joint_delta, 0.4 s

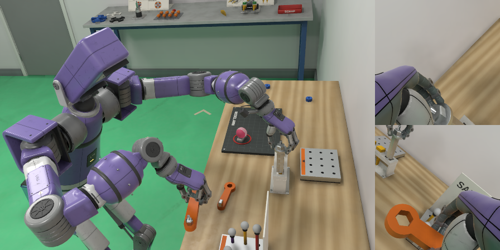R joints 117 42 -80 116 -117 76 -125, 518 -64 202, 1 0 -100, 93 36 0, 24, tips 16 26 125, 23 65 125, 7 65 125, -10 43 56. L joints 107 45 -65 77 61 -72 29, 671 272 192, 0 0 -100, -100 0 0, 34, tips 15 -22 124, 24 -71 125, 7 -71 125, -10 -41 57. Torso joints 408. Base. Camera 952 -697 970, -46 69 -55, 87 49 -12

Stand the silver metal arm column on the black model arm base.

R500500500500500500500485t501526492i498487496m499486494r500500500 L525537496661503418612486t502479495i499510498m500511497r500499499 B500500500
